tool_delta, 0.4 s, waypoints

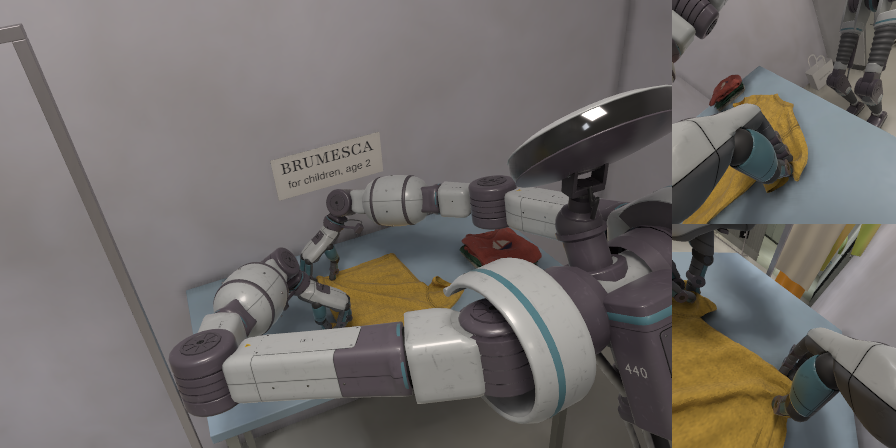R -175 1009 1314, 3 100 1, -93 3 -38, 35, tips 22 30 153, 30 87 155, 6 85 154. L -137 999 1065, -1 100 -1, -99 -1 -13, 0, tips 21 -47 154, 29 -63 155, 6 -61 153. Base. Camera 1030, -7 53 85, 99 13 0

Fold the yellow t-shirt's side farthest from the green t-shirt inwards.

R500494503501500500487t500506500i500492500m500492500 L500500500t505463484i499525489m501508495 B500500500
